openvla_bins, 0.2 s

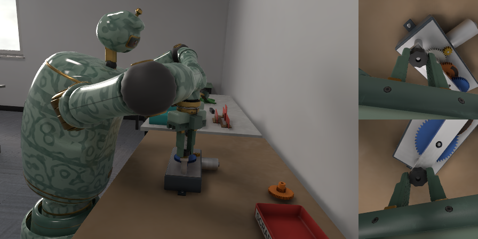R 17 93 749, -6 97 23, 75 -11 65, 28. L 33 47 947, -6 97 23, 54 23 -81, 29. Base. Camera 383, 5 -97 -23

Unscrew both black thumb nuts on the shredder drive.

128 128 128 134 47 108 0 128 128 128 134 45 108 43 128 128 128
